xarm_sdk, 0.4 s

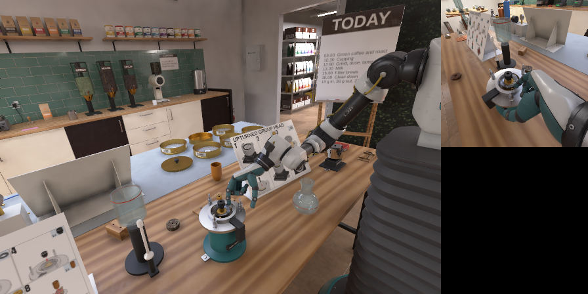R 480 -397 957, 51 34 -79, 55 -83 0, 41, tips 15 9 125, 15 86 125, 6 44 74, -10 40 66, -22 39 59. Base. Camera 861 6 1380, -57 -73 -37, -77 64 -7
arm.set_servo_cartesian([480.3, -396.5, 957.4, 179.9, -37.8, 33.7])
arm.set_gripper_position(361)
arm.move_thumb(15.3, 9.2, 124.6)
arm.move_index(14.8, 86.0, 125.3)
arm.move_middle(5.8, 43.9, 74.0)
arm.move_ring(-9.8, 40.2, 65.9)
arm.move_little(-21.7, 39.4, 59.3)
base.move(0.0, 0.0, 0.0)

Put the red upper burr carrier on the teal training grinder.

arm.set_servo_cartesian([447.1, -393.1, 998.4, 179.9, -37.9, 31.7])
arm.set_gripper_position(355)
arm.move_thumb(15.2, 10.1, 124.5)
arm.move_index(14.9, 85.2, 125.3)
arm.move_middle(5.8, 43.9, 74.1)
arm.move_ring(-9.8, 40.5, 65.5)
arm.move_little(-21.5, 39.4, 59.4)
base.move(0.1, 0.0, 0.0)
